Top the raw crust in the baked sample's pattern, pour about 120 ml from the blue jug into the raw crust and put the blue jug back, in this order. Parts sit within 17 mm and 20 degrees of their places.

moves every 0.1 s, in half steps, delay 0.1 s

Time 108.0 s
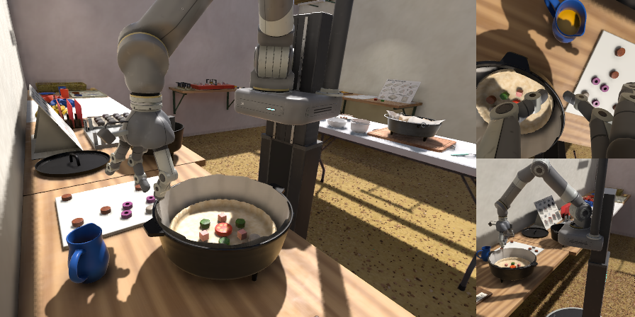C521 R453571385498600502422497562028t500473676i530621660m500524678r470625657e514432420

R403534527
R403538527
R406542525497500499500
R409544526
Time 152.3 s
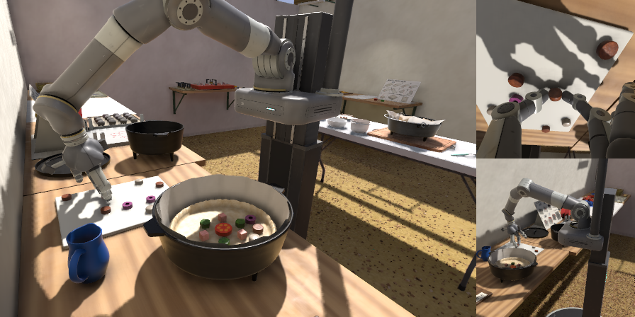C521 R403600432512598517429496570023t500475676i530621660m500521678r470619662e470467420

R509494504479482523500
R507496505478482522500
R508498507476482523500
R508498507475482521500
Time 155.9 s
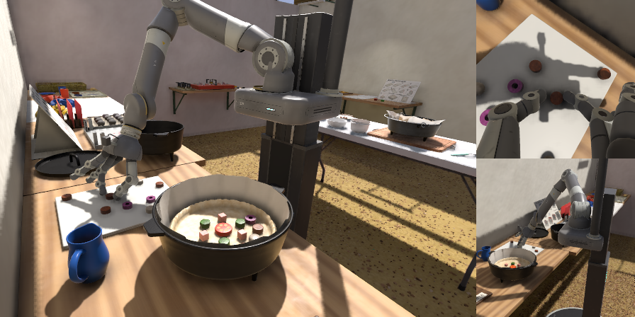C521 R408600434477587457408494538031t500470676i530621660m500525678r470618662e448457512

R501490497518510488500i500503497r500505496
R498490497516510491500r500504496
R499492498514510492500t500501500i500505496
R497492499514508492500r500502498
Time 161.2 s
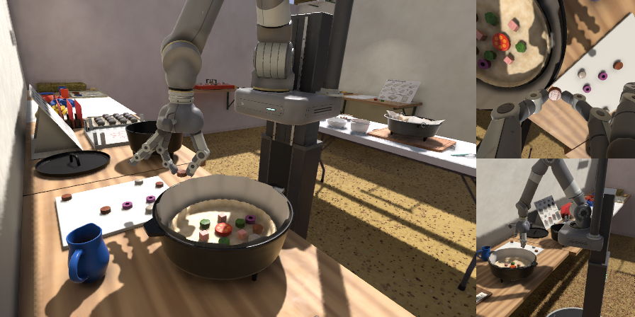C521 R469570415497600500402497518023t500475676i530622660m500521678r470620661e514416441

R596494467502480499500
R594500468500480500500
R588508474499482498500
R577514478499484498500
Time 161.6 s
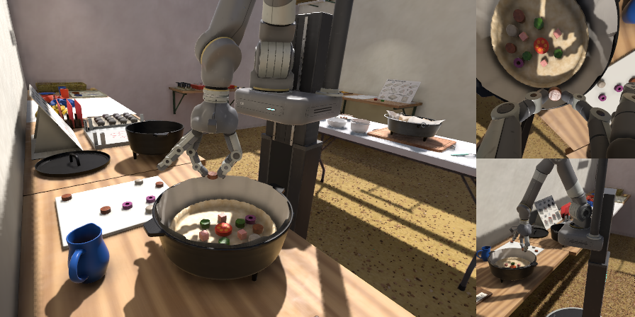C521 R490568408496600500400496503023t500475676i530622660m500521678r470620661e526413443

R557518479500486500500
R541516486500490500500
R524510494499494498500
R511506499
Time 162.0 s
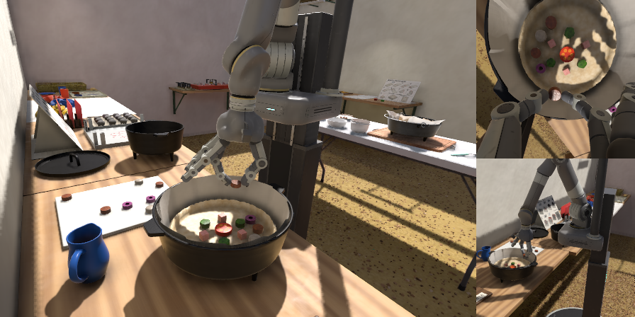C521 R504572404496600500400496492023t500475676i530622660m500521678r470620661e532415441

R502502499
hold
hold
hold
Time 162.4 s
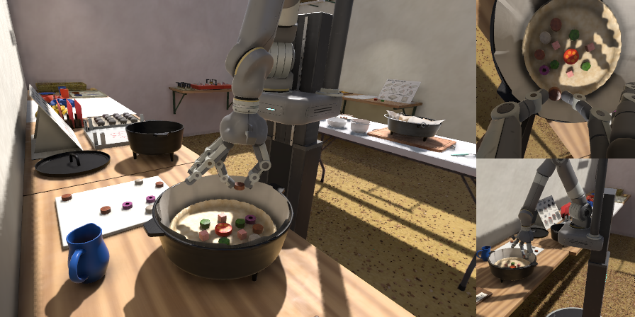C521 R505573403497600500400497491023t500475676i530622660m500521678r470620661e531415440

R499530503
R499562503
R498578501
R497576499
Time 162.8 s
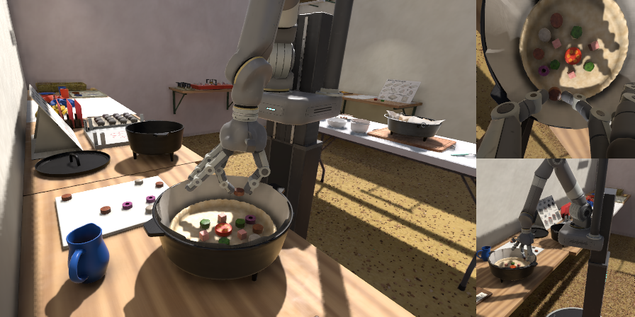C521 R505579404497600500400497491023t500475676i530622660m500521678r470620661e529419434

R501556502
R501534502
R500516500
hold
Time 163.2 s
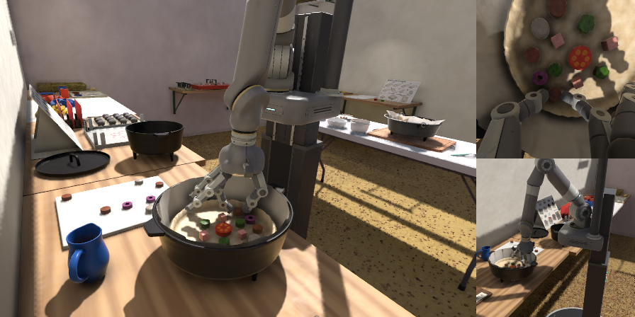C521 R505593404497600500400497491023t500475676i530622660m500521678r470620661e521428423

hold
hold
hold
Rm500499500
Rt500499500m500501500
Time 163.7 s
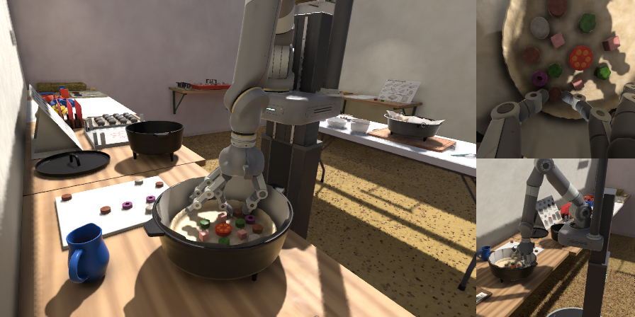C521 R505593403497600499400497491023t500475676i530622660m500521678r470620661e521428423

Rt500497500m500502500
Rm500503500
Rt500497500
hold
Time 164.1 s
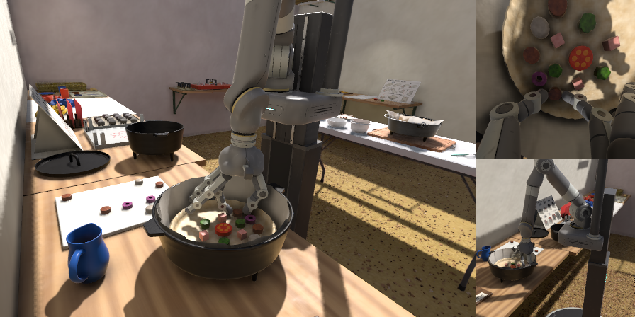C521 R505593403497600499400497491027t500473676i530622660m500523678r470620661e521428423

hold
R500498500t500499500
R499482498t500499500
R501462497t500501500i500501499m500502500r500502499
R500438496i500502498r500503497
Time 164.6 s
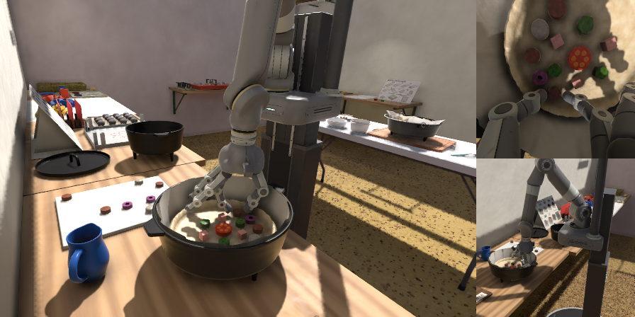C521 R505589403497600499400497491029t500471676i530622659m500524678r470621661e523425426

R494422494m500501500r500503497
R474418499500496500500i500503497r500503497
R448424506502492499500i500504496
R422450516502490499500r500505496
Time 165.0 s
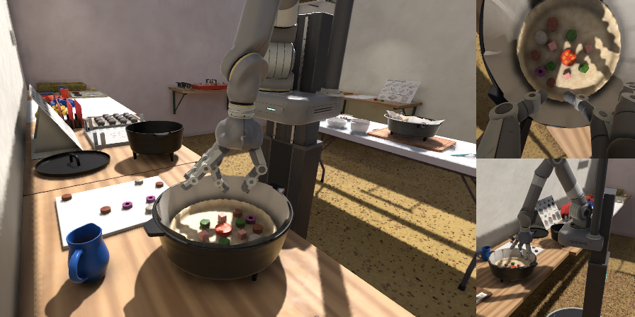C521 R499572403497600499401497488030t500472676i530621660m500525678r470620661e528415441

R404474521502490499500i500505496r500505496
R399492524503490501500
R398498527501490502500i500503497
R399502529500490500500
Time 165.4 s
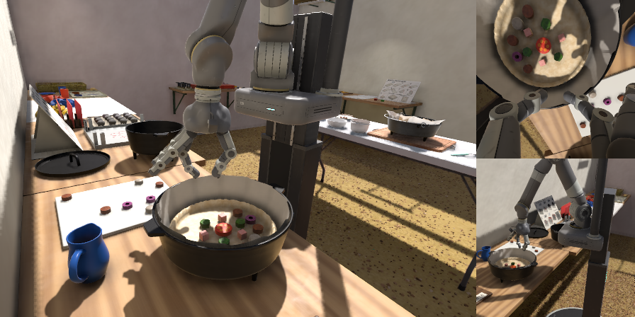C521 R481568407498600500402498481029t500473676i530625657m500525678r470623658e520414443

R400504526500492500500
R402516525500492500500r500502498
R406528525500490500500
R415546525501490502500
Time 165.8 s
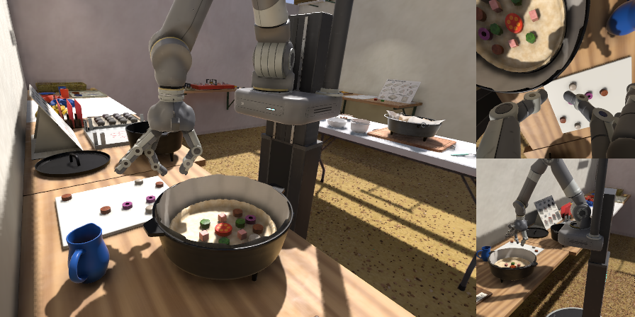C521 R456572414499600499404499473029t500473676i530625657m500525678r470623659e502419442

R427562520501492502500
R448572513498492501500
R468574509498492501500
R485560506499494503500
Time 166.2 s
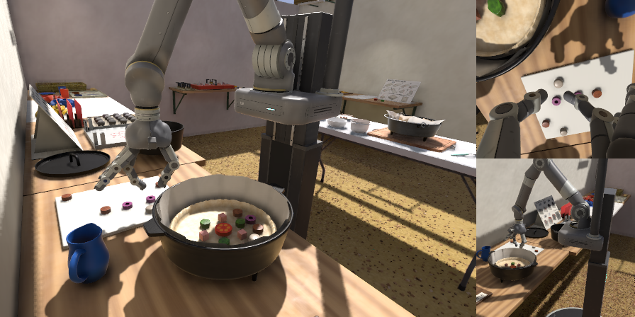C521 R444587417499600500406499467029t500473676i530625657m500525678r470623659e486430437

R496544500499496503500
R499526498
R500514500
hold
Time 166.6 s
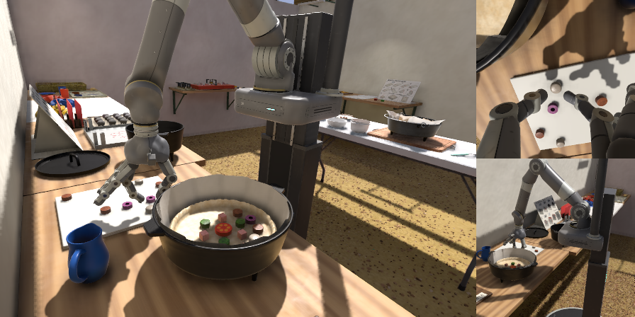C521 R443594417498600499406498465029t500473676i530625657m500525678r470623659e482435435

hold
hold
R497524499t500498500m500502500
R497544499
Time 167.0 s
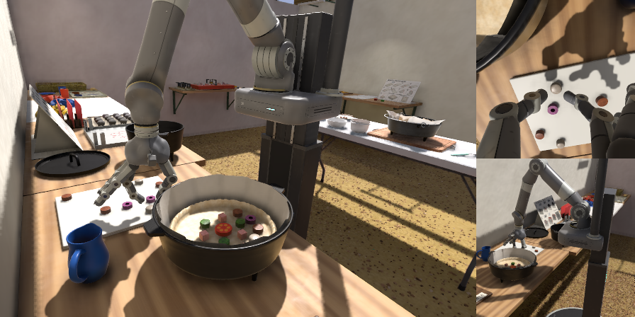C521 R443594417498600499406498465029t500473676i530625657m500525678r470623659e482435435

R499540498
R500522500
hold
R500502500
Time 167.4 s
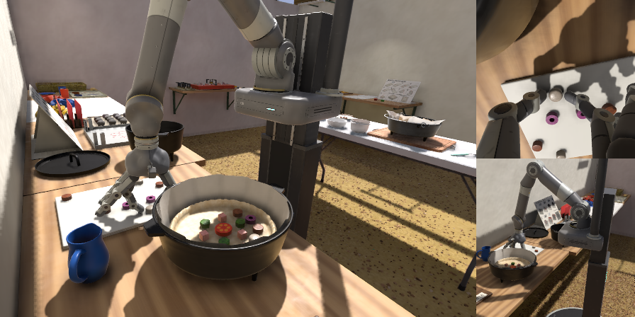C521 R443601417498600499406498465033t500471676i530625657m500527678r470623659e477440433

hold
hold
Rt500504501m500494500r500502498
hold
Rt500504500
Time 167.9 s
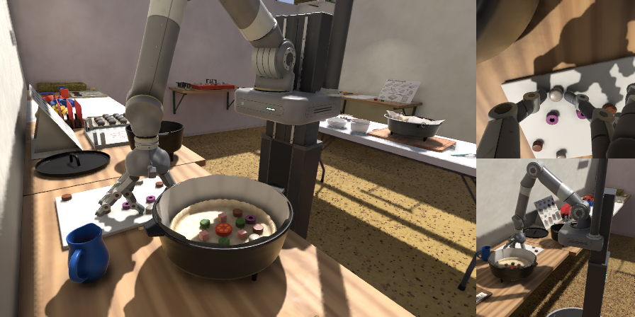C521 R443601417498600499406498465030t500472676i530625657m500525678r470622659e477440433

Rt500506500m500494500
Rt500506500m500494500
Rm500494500
Rt500502499i500498501m500497498r500502498
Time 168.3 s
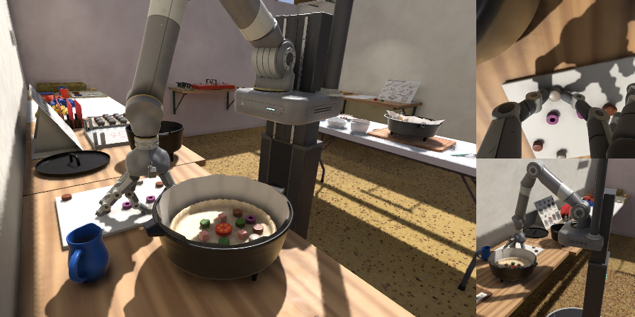C521 R443601417499600499406499465021t500475677i530625657m500520679r470622659e477440433

Ri500496503r500501499
R497502499i500495504m500498498r500500499
Ri500498502r500500499
R500494500i500498502r500501499
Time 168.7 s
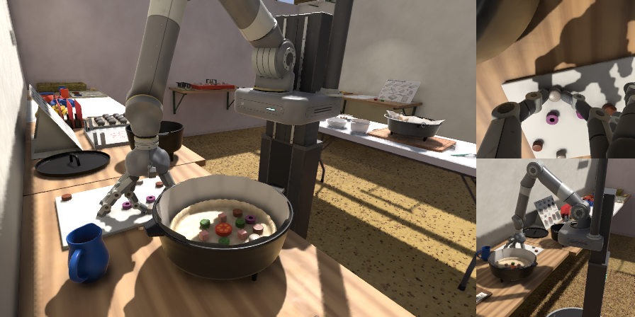C521 R443601417498600499406498465021t500475676i530621660m500520678r470618663e477440433

R500482500i500498502
R502462499500498500500
R508440498500496500500
R519420496500494500500i500499501r500503497
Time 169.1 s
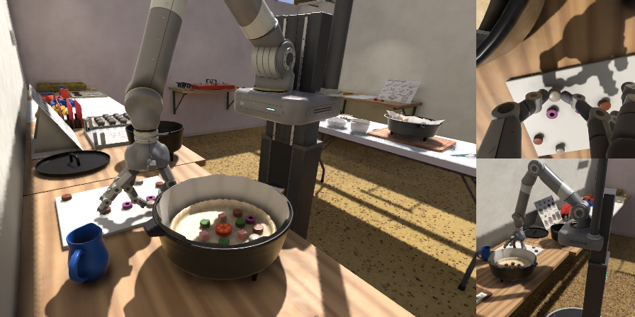C521 R444593417498600499407498464021t500475676i530619662m500519678r470618663e482434436

R529408495500492500500
R547408490500490500500e583436525
R565418484502490499500m500498500e587442525
R582438479502488499500e580454524
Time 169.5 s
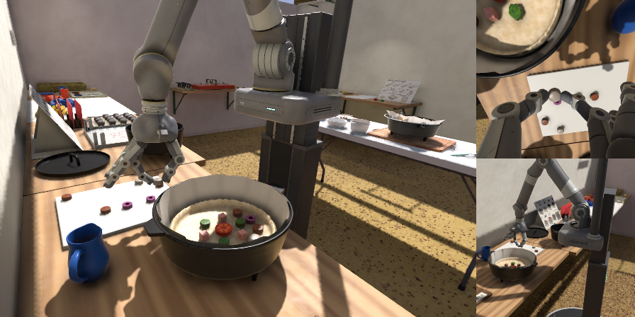C521 R451576415498600498409497458021t500475676i530618662m500519678r470616665e494423441

R595462477502488499500
R604480476502490499500
R607492474500490500500
R604502476500488500500
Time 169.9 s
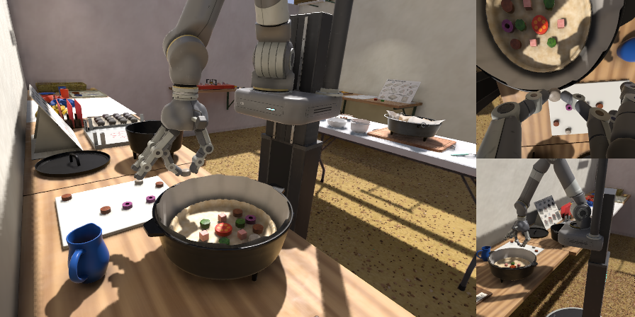C521 R473568410498600499413497451021t500475676i530618662m500519678r470615665e510415445

R591510479500490500500
R574516481500492500500
R554518486499494498500
R533516493501496497500
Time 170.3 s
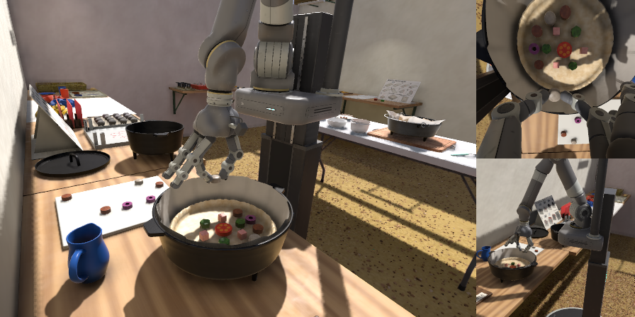C521 R491571406497600498417496445021t500475676i530618662m500519678r470615665e520414444

R517510497
R506506499
hold
hold
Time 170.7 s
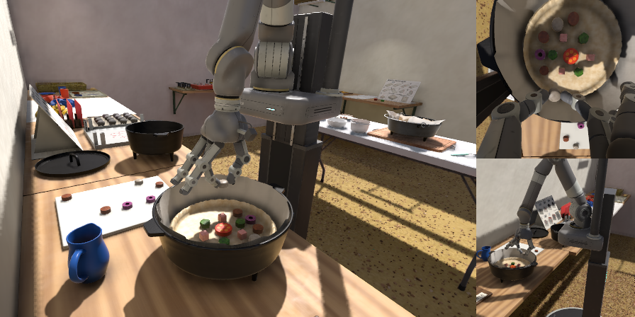C521 R495573405498600499417497444021t500475676i530618662m500519678r470615665e521415442

hold
hold
R499530498
R498562497
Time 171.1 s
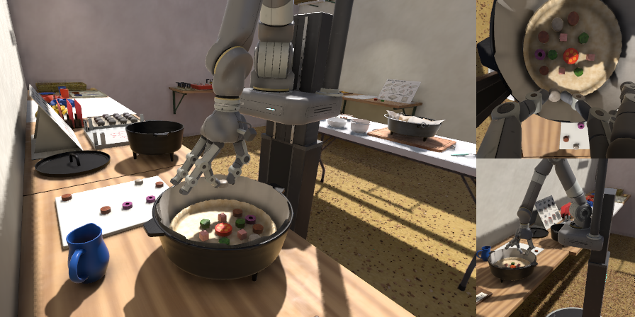C521 R495575405498600498417497444021t500475676i530618662m500519678r470615665e520416439

R498578497
R499574498
R501556502
R501536502
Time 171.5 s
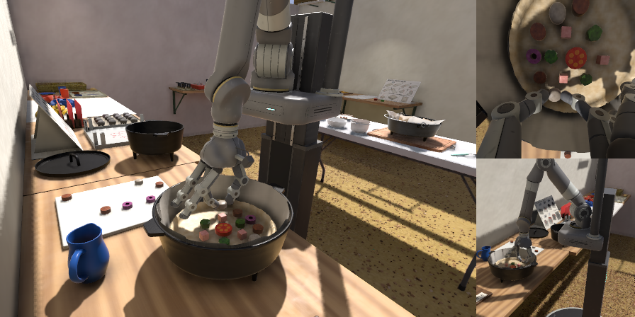C521 R494589405498600499417498444021t500475676i530618662m500519678r470615665e513424429

R500516500498500501500
R500504500
hold
hold
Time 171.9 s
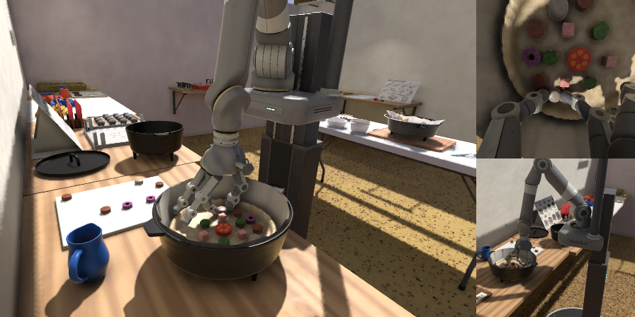C521 R495593405497600498417497444021t500475676i530618662m500519678r470615665e511428426

Rt500501500r500504497
Rm500499500r500502499
Rt500499500m500501500r500501500
Rt500498500m500502500r500499501
Rt500496500m500504500
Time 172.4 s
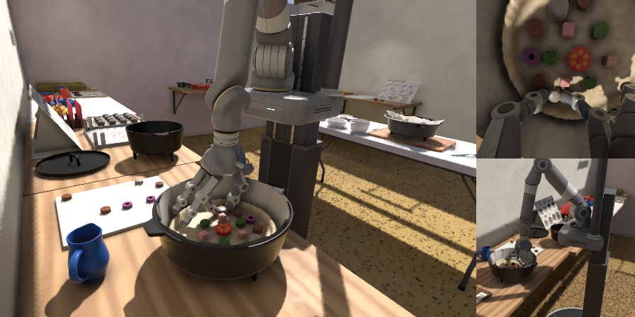C521 R495593405497600498417497444022t500475676i530618662m500520678r470617664e511428426

Rt500495500m500505500
Rt500494500i500503498m500506500r500504497
Rt500494500i500505496r500506495
Ri500505496r500507494
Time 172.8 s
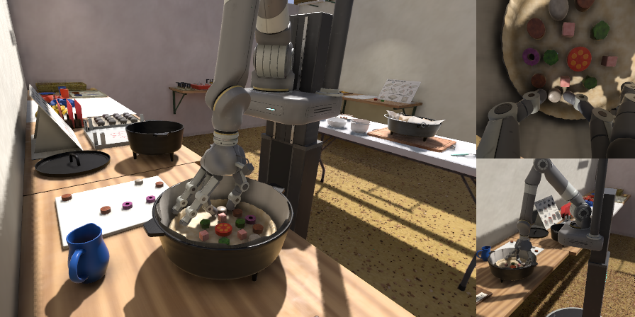C521 R494593405497600498417497444034t500469676i530621660m500526678r470618663e510428426

hold
R500498500i500502498r500504496
R502482499r500503497
R503460496t500502500r500503497
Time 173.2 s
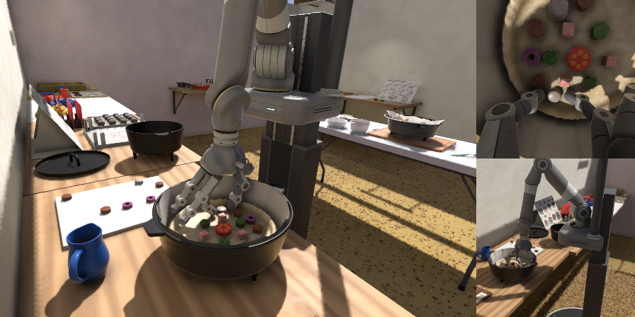C521 R495591404498600498417497444037t500467676i530623659m500527678r470621660e511427427

R502434495500498500500t500504500i500503497r500505496
R499416498500496500500
R481414515500488500500r500503497
R460424539502478499500
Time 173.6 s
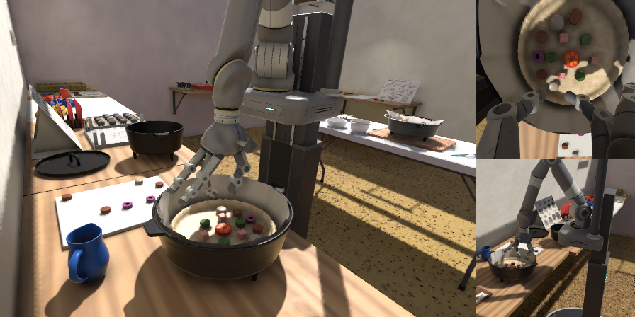C521 R494577404497600498419496441034t500470676i530622659m500527678r470624657e518419436

R439456559502476499500
R425486572502476499500
R423510575502476499500
R426522573500476500500
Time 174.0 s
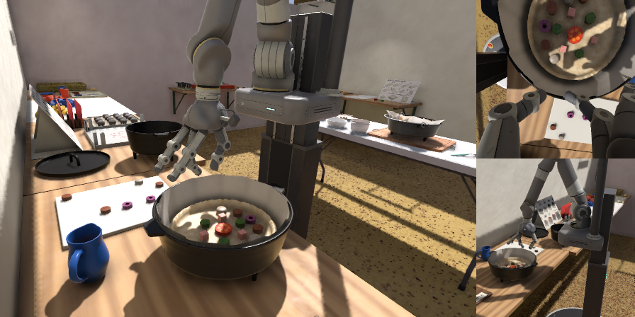C521 R479570419499600498433497426033t500471676i530622659m500527678r470625657e510412452

R428530572501476502500e439514509
R429534570503476501500e433520508
R431540566502478499500e423526513
R431544566500478500500
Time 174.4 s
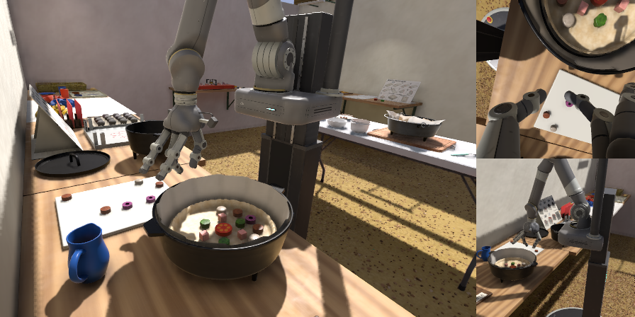C521 R465576433499600498446498416033t500471676i530622659m500527678r470625657e499414454

R431546569501476502500
R431546569501476502500
R434544562501478502500
R439542559500480500500
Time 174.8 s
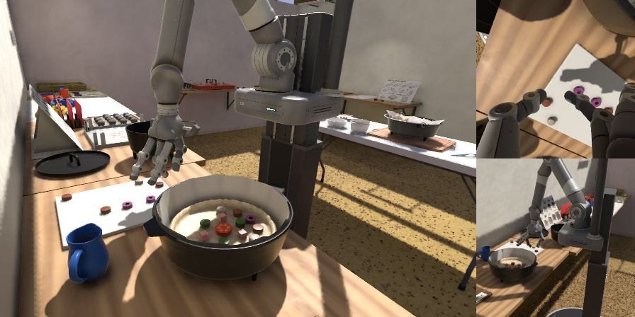C521 R448587449500600498464498407033t500471676i530622659m500527678r470625657e476424462

R453534547500482500500
R465524536501488502500
R478514522499492503500
R490506510
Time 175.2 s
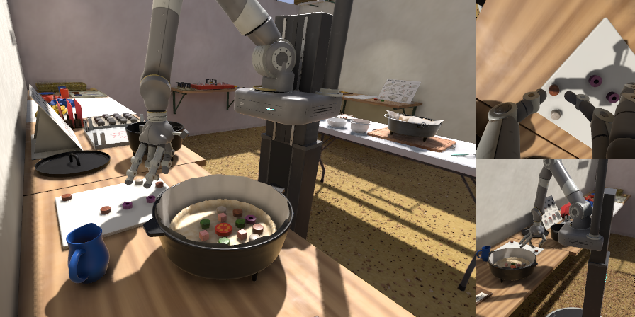C521 R440593457500600498473498404033t500471676i530622659m500527678r470625657e468429468

R496502505
hold
hold
R500500500
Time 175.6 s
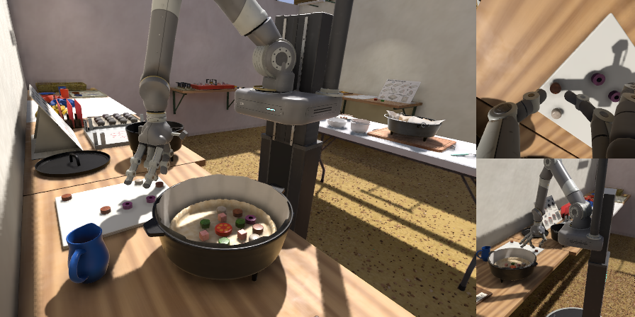C521 R439594458500600498474498403033t500471676i530622659m500527678r470625657e466430469

hold
R499518498502500499500
R498542497
R498544497
R499528498
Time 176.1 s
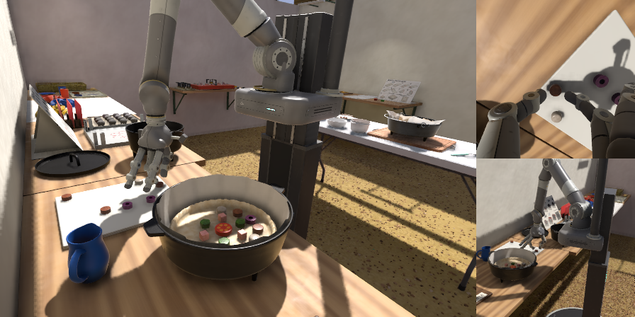C521 R439600458500600499474499404033t500471676i530622659m500527678r470625657e462435467

R503512501
hold
R500504500500500500500
hold
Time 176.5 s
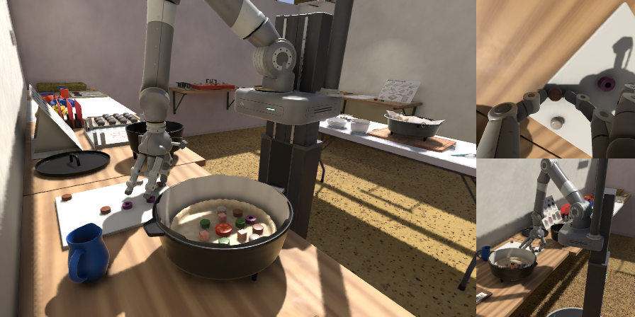C521 R439602458500600499474499403032t500471675i530622659m500527678r470625657e461436466

Rt500500501i500502498m500498500
Rt500504501m500495500
Rt500504500
Rt500505500i500503497m500495500
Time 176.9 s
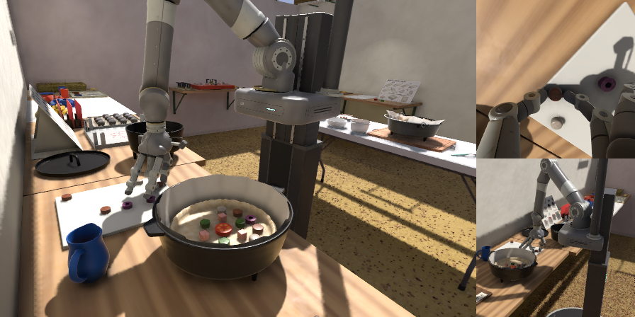C521 R439601458500600499474499404029t500472676i530622660m500524678r470625657e461436466

R501504497t500505500m500495500
Rt500505500m500495500
Rt500501500m500499500
Ri500503498m500498499r500498502
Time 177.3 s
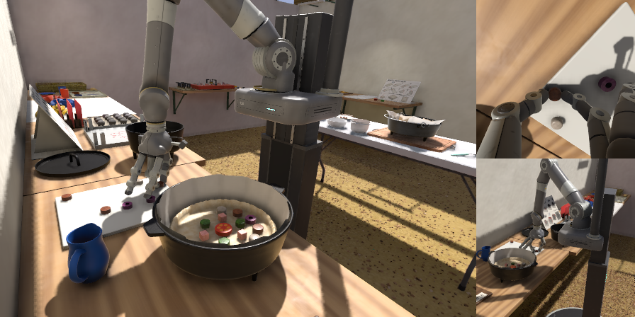C521 R439601458500600500474500404022t500475676i530621660m500520679r470625657e461436465

Ri500502498r500497503
Ri500501499r500496503
R500500500i500499501m500499499
R500492500i500497502
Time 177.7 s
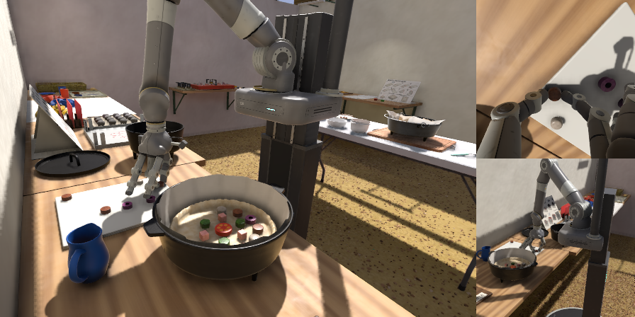C521 R439601458500600500474500403023t500474676i530623659m500520678r470621660e461436465

R502480499i500498502
R505460493t500502499m500499500r500500501
R514444483500502500500i500499500
R530436463500504500500i500501499
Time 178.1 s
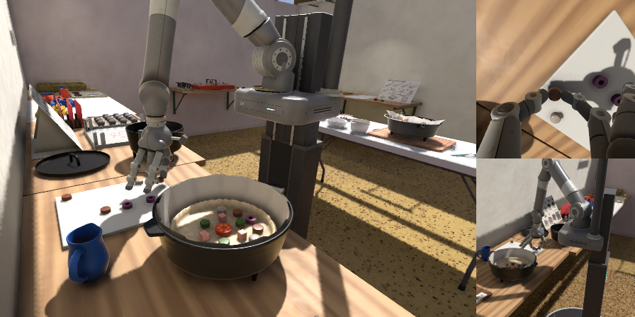C521 R439595456500600499474499404023t500475676i530621660m500520678r470621660e464432467

R547440441500504500500i500501499
R557446429500506500500i500501500r500501499
R559450426500506500500i500498501
R561454425499506498500i500499501
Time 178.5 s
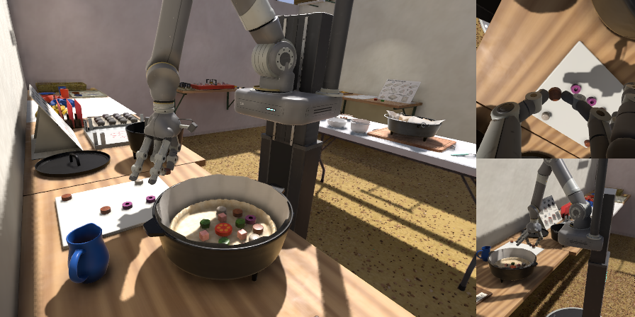C521 R450582444499600499470498405022t500475675i530622660m500521678r470620661e480422461

R563456424499506498500i500501499r500499500
R563458424499506498500
R564460423499506498500r500499501
R565468420500506500500
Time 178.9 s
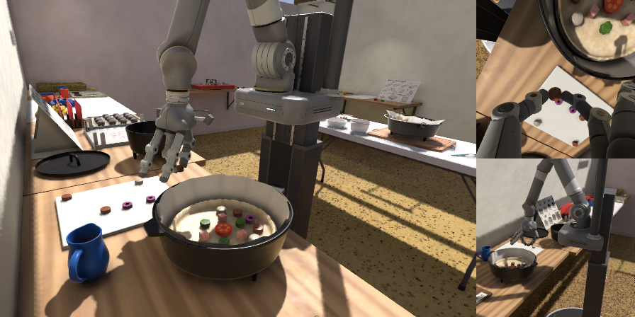C521 R466571425499600498465498407022t500475675i530619662m500521678r470620661e500414455

R564478418498506501500
R562492422497506499500
R557506429499504498500
R545516445499504498500
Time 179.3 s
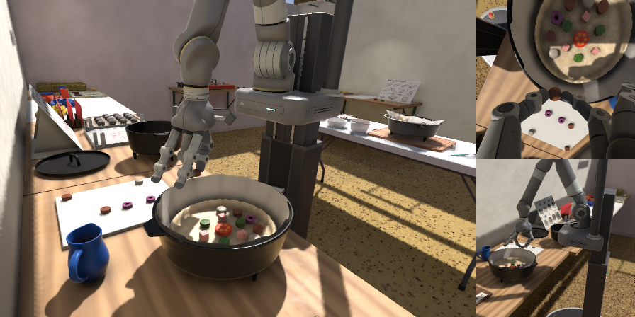C521 R479569408499600498460498408022t500475675i530619662m500521678r470620661e509414448

R530518460
R518514479
R509510491
R504504495
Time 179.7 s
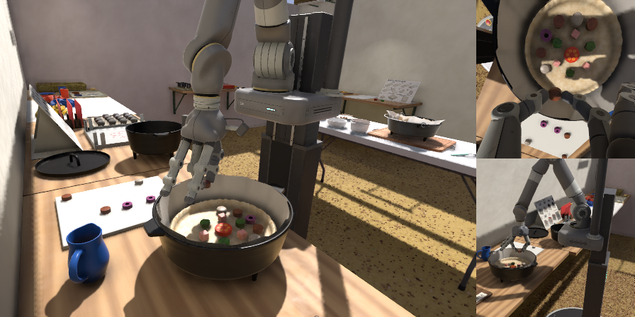C521 R484572402499600498459497409022t500475675i530619662m500521678r470620661e510416443

hold
hold
R498500501
R498500501500502500500
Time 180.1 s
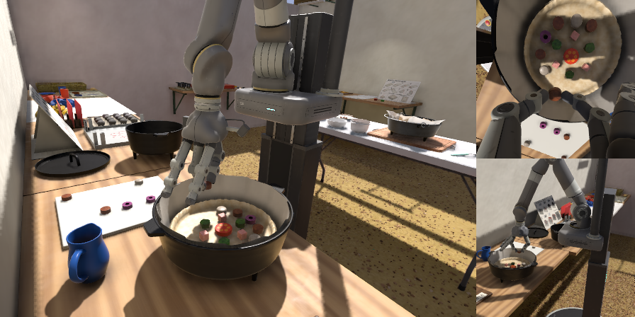C521 R484572401499600497459497409022t500475675i530619662m500521678r470620661e510416443

hold
R500510500
R499538498
R499564498
